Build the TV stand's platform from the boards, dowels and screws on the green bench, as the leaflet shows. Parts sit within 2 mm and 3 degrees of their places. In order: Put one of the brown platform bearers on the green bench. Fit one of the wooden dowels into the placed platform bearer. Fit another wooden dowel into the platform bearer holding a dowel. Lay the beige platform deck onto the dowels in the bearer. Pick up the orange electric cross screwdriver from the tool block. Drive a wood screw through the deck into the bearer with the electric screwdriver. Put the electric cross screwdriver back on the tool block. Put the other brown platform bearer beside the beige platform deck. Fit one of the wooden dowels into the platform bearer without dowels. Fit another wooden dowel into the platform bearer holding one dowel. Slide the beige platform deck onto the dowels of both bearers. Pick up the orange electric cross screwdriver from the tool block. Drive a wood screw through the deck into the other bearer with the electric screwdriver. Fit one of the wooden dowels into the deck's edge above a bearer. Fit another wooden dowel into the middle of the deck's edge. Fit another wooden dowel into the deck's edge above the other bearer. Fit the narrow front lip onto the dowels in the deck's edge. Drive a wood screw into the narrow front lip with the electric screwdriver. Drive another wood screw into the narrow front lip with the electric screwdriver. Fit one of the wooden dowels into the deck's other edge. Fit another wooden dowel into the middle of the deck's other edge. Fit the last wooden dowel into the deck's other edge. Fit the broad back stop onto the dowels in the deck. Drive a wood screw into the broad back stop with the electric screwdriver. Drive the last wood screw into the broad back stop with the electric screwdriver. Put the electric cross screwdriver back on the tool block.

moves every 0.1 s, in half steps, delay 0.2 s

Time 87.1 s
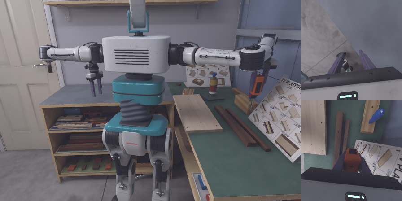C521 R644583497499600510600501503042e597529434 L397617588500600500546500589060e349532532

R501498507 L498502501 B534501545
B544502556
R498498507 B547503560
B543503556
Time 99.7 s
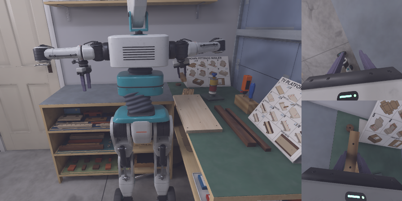C521 R565600651517587545598481498040e610529573 L378607591500600500521500598060e346532523

R390500495e431500573 Le499502498
R390500492e428504567
R391502480e423506561
R395506469e422504554 L500500500
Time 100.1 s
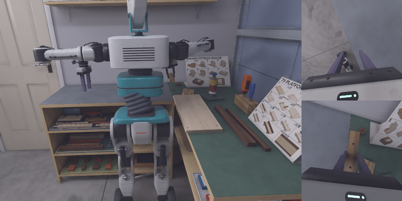C521 R541601650518588545598481498040e597529589 L378607591500600500521500598060e346533523

R398506458
R403508449
R410512438
R417512431
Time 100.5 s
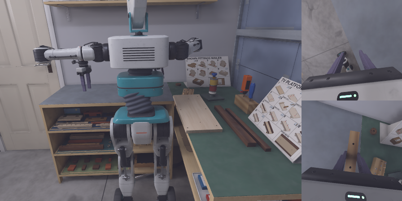C521 R518602644517588545598481498040e579530602 L378607591500600500521500598060e346533523

R426512426
R437512427
R455510444
R472506464
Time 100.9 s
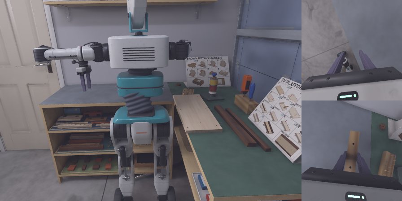C521 R499604629517588545598482498040e561534608 L378607591500600500521500598060e346533523

R487502482
R496500493
hold
R500500500
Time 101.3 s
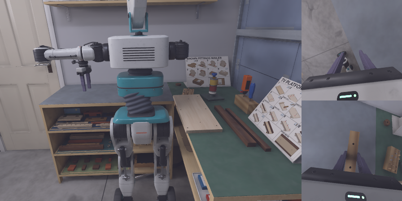C521 R492606620517588545598482498040e553537610 L378607591500600500521500598060e346533523

B499500499
B492500495
B480500487
B466501477
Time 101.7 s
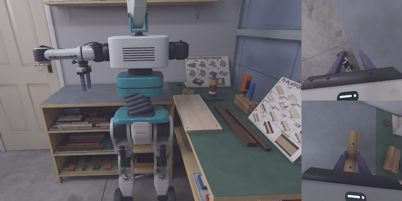C521 R492606620517588545598482498040e553537609 L378607591500600500521500598060e346533523

B454501469
L502498499 B446502464
R502498499 B441502461
L500500500 B440502460
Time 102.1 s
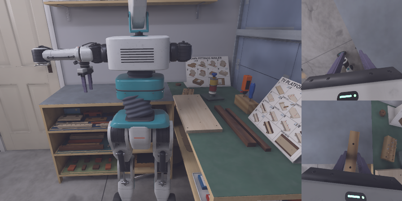C521 R500606603520588543598482491040e558537592 L383607582500600500529500596060e346533518

B443502461
B449502465
B458501472
B471501480
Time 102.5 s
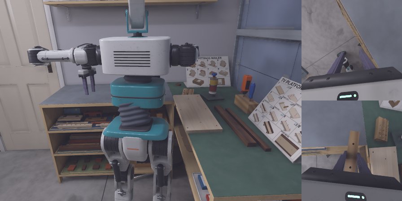C521 R509606574525588541596482479040e566537556 L391607568500600500540500592060e346533509

B485501489
R498502504 L498502501 B496500495
B501500494
B501500486
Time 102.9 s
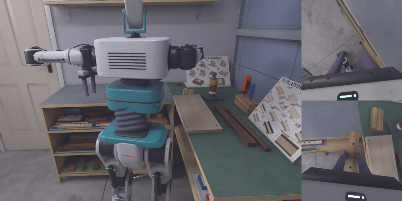C521 R512606562528588540595482474040e567537537 L393607562500600500545500589060e346533504

B500500477
R502498499 L501500502 B499500469
B499500463
B500500456
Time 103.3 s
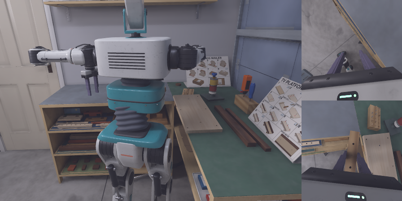C521 R516606561530588538593482469040e570537534 L398607567500600500549500587060e347533509

B500500449
B500500443
B500499437
R502498499 B500500433
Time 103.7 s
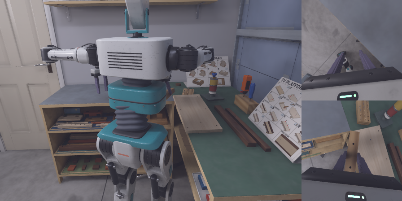C521 R529606554534588533588482456040e578537521 L413607577500600500561500579060e354533527

L503500500 B500500429
B500500425
B500500421
B500500419
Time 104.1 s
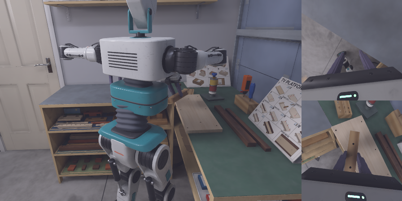C521 R547606542541588525577482439040e588537500 L438607588500600500576500565060e369533551

L500498500 B500500418
B500500418
B500500418
L500500500 B500500418
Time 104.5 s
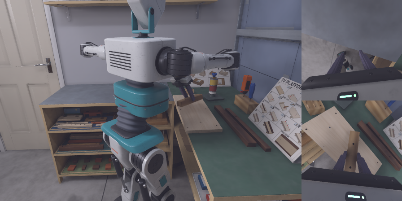C521 R563606523546588515560482422040e592537472 L469607594500600500590500544060e393533575

B500500419
B500500422
B500500425
B500500429
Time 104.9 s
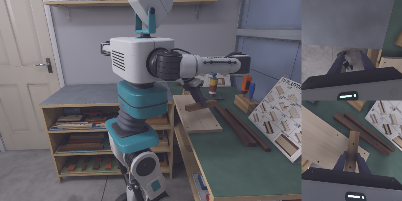C521 R575606500548588503539482410040e590537444 L501607593500600500598500521060e422533593

B500500433
B500500438
B500500443
L498500501 B500500449
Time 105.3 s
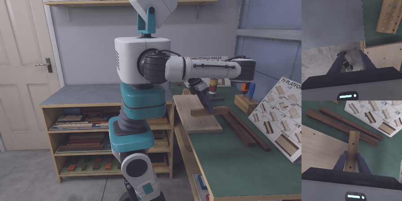C521 R579606479547588493519482403040e583537420 L527607585500600500600500499060e451533602

B500500455
R498500501 B500500463
B500500470
B500500477
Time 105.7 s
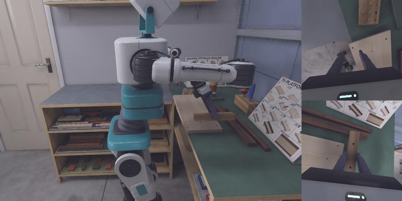C521 R580606463546588486504482402040e574537404 L544607576500600500599500485060e473533604

L498500501 B500500485
R500498503 B500500493
L498500501
hold
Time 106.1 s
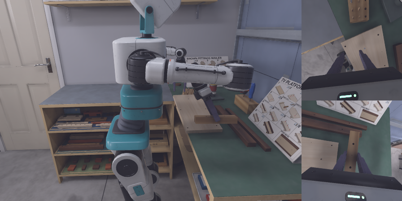C521 R580606457545588483498482402040e569537397 L551607572500600500598500479060e483533604

hold
hold
R498518501503498500500
R496538501508498501500
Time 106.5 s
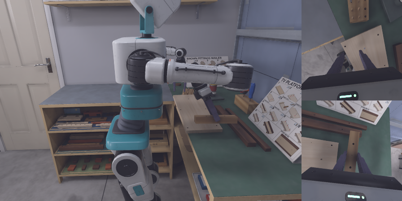C521 R580606458545588483498482402040e569537397 L551607572500600500598500478060e483533604

R490562498514496501500
R487578498520494501500
R490576501517494501500
R493560501511496501500
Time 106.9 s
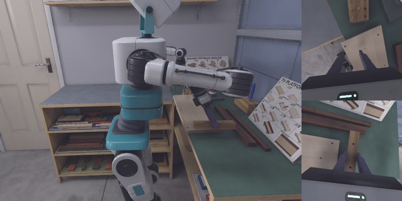C521 R578617458544589491500489401040e568542394 L551607572500600500598500478060e483533604

R496542501506498500500
R498526501503498500514
R500512500500500500500
hold
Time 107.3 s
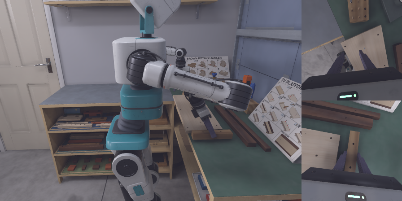C521 R577629458544590499503497400040e565550388 L551607572500600500598500479060e483533604

hold
hold
hold
R500482500 L509506513500500500497
R502464499e506474498 L519512531500500500490
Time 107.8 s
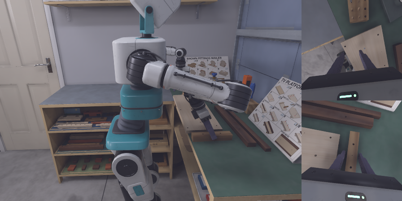C521 R577630458544590499503497400054e565551388 L551607572500600500598500479060e483533604

R503450492 L534520552
R504444480500500503500 L546524569500500500482
R511454451501500507500 L554524581
R519468423501500510500 L556520586502500499492
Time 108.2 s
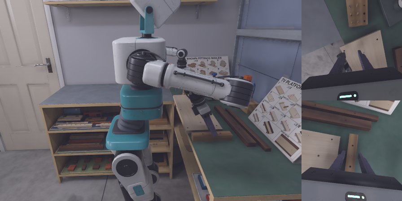C521 R577623457544590499503497400054e566547387 L555610579500600500598500478050e485533604

R520476406500500513500 L557512588
R517480401500500513503e445466399 L559506589502500499492
R513484399500500513500e436468404 L559508589
R508486398499500514500e431474414 L559514589502500499494
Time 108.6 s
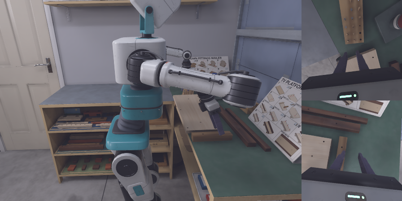C521 R581615442538593499504498400054e560539369 L567614597499600500598500478034e493532604

R501488397499502514500e425482422 L555516585
R495492396500502513500e419482427 L550518576503500497497
R485496397500500513500 L538516557
R476496399500500513500 L524510537
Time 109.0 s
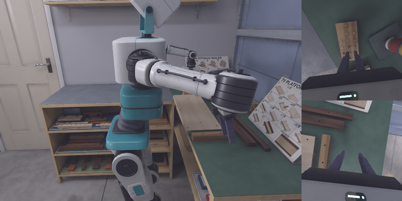C521 R582611420529596499503498400057e544534349 L579617616499600499598501479020e507532603

R468490401500500513500 L514504519
R462484404498500513500
R456476409498500513503
R451470413499500514500
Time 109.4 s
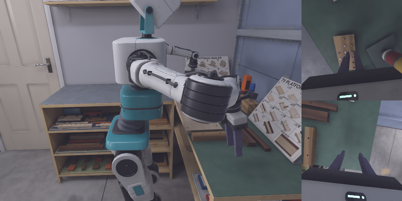C521 R578610398519598501504500400057e524532336 L585619625500600500598500478017e516534600

R447464417499502514500 L500498500500500500500
R445460418499502514500
R445460426499500514500 L500500500
R450462435499500511500
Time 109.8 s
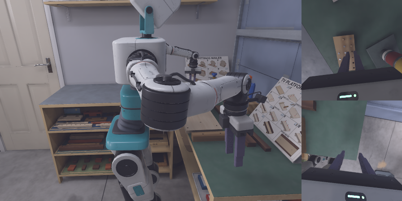C521 R567603379510599500503500400060e503532330 L585619625500600500598500478017e516534600

R461470452499500508500
R474480470498500507500
R487492485
R498498494500500503500
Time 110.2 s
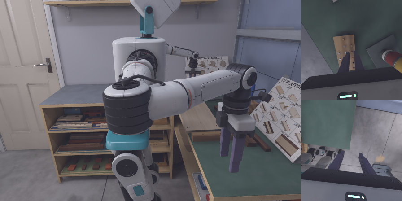C521 R557595365503600501503501400060e489532329 L585619625500600500598500478017e516534600

hold
hold
L502512499
L503524500
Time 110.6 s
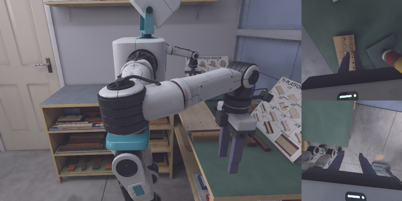C521 R555594363500600501503501400060e488533329 L585619625500600500598500478017e516534600

L503530500
L500526500
L500514500
hold
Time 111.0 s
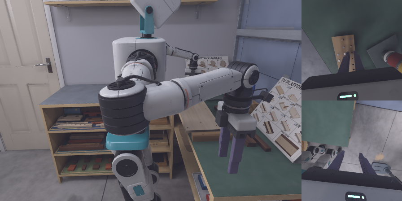C521 R555594363500600501503501400060e488533329 L585623625500600500598500478017e517536599

L500500500
L500500500500500500483
hold
hold
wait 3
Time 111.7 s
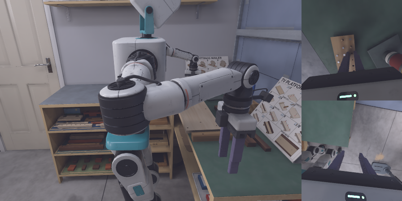C521 R555594363500600501503501400060e488533329 L585625625500600500598500478017e518536599

hold
hold
L500484500e498486501
L500468497
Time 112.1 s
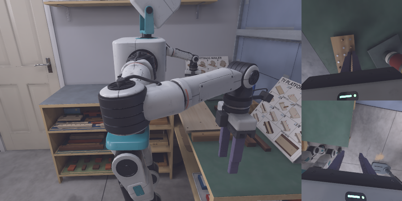C521 R555594363500600501503501400060e488533329 L585625625500600500598500478006e518536599

L496458480
L493456458
L491462431
L489472407
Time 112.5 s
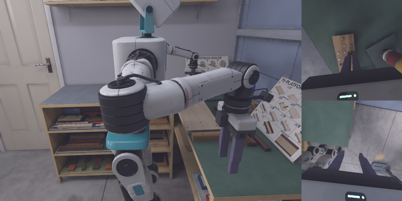C521 R555594363500600501503501400060e488532329 L585619623500600500598500478006e515533600

L488478397
L487480395
L488482394
L487482393
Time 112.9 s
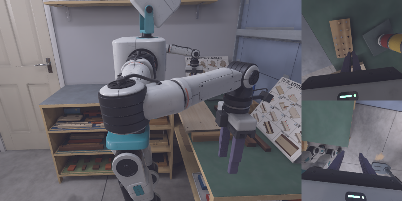C521 R555594363500600501503501400060e488532329 L583612605501600501598500478006e508532602

L488484394
L488488394
Re500502500 L487492393e528490492
L487492393
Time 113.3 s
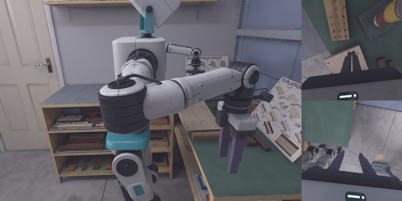C521 R555594363500600501503501400060e488532329 L580608582501600501598499479006e508531602

L487492393
L487496393
L488498394
Re502500499 L487500395e560492472
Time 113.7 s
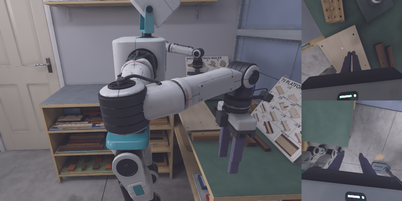C521 R555594363500600501503500400060e488532329 L577607559501600501598500479006e515530600

L487500395e567492464
L487500393e570494458
L487502393e572496451
L488504394e574498442
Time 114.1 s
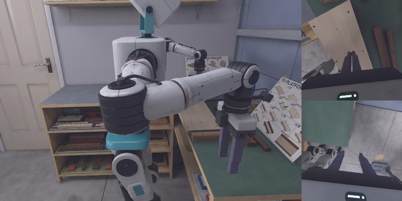C521 R555594363500600500503500400060e488532329 L574606536500600501598500479006e529529594

L487508395e571502436
L487510395e569504427
L487512395e565508423
Re500498500 L488514394e562510415
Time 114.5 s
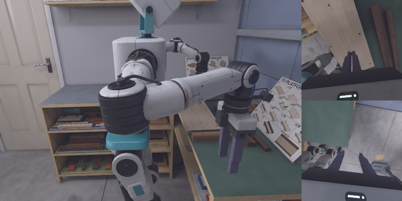C521 R555594363500600500503500400060e488533329 L572607512500600501598500479006e545528581

L488518394e555512408
L487520395e548516409
R500498500 L487518395e538516406
L486522398e531516402
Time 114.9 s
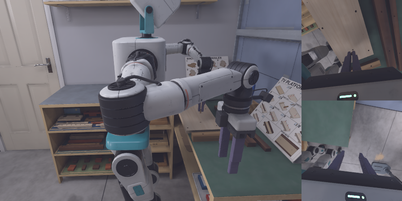C521 R555594363500600500503500400060e488533329 L569611489500600501598500479006e559530562

L487522403
L490518411
L494512431
L496510456
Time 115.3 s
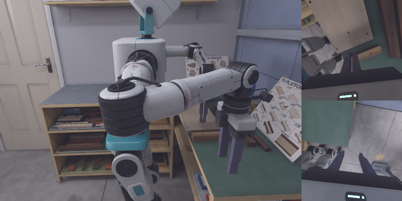C521 R555594363500600501503500400060e488534329 L566615467500600501598500479006e566534541

L497506479
hold
hold
hold
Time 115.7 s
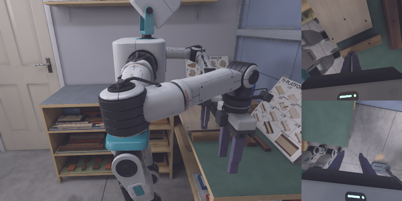C521 R555594363500600501503501400060e488533329 L565617456500600500598500479006e567536530

hold
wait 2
L500510503
L500520503
L500522503
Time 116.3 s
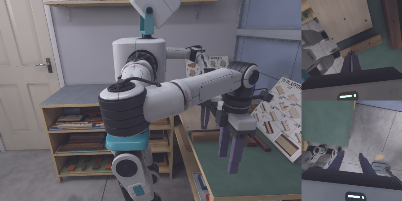C521 R555594363500600501503501400060e488533329 L565617456500600500598500478006e567536530

L498518501
L500512500
L500510500
L500510500
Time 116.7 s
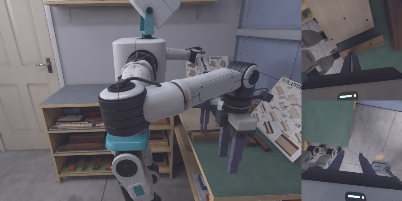C521 R555594363500600501503501400060e488533329 L565622457500600500598500478006e567539531

L500508500
L500506500
hold
L500504500
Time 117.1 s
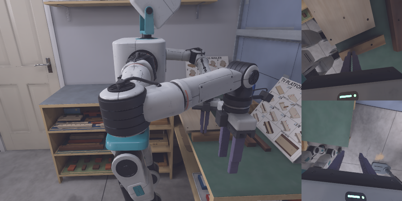C521 R555594363500600501503501400060e488533329 L565623457500600500598500478006e567540530

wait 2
L500510500
L500514500
L500518500
L500520500
L500518500
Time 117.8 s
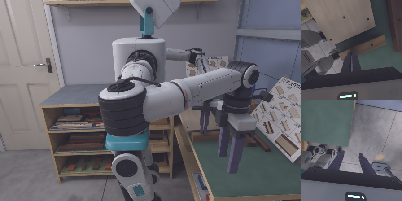C521 R555594363500600501503501400060e488533329 L565624457500600500598500478006e567540530

hold
L500510500
L500502500500500500510
L500502500500500500508
hold
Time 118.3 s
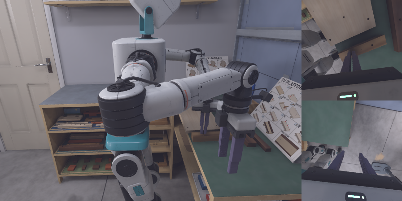C521 R555594363500600501503501400060e488533329 L565625457500600500598500478006e567541530

hold
L500498500
L500486500
L500478500
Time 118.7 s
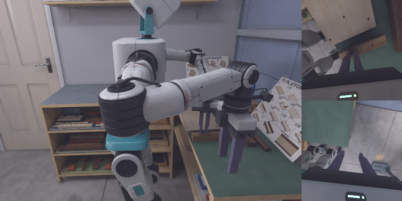C521 R555594363500600501503501400060e488533329 L565625457500600500598500478014e567541530

L500482500
L500490500
hold
hold
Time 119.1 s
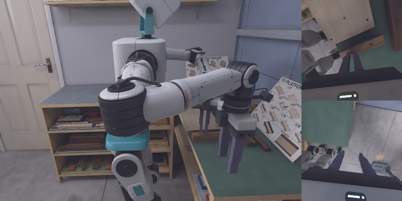C521 R555594363500600501503501400060e488533329 L565622457501600500598499478014e567539531

L500500500500500500486
hold
hold
hold
